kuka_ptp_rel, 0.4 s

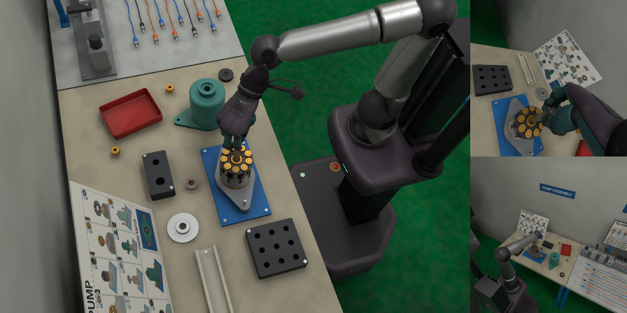R joints -5 1 -13 103 35 55 -63, 481 42 1072, 1 2 -100, 76 65 2, 8, tips 14 34 124, 24 56 125, 5 58 126, -10 43 56, -22 42 51. Torso joints 594. Base. Camera 686 576 2022, -17 -46 -87, -96 28 4

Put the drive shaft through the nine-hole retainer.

PTP_REL {A1 0.15, A2 0.70, A3 0.03, A4 1.86, A5 1.38, A6 -1.95, A7 -2.06}
GRIP(0.0)
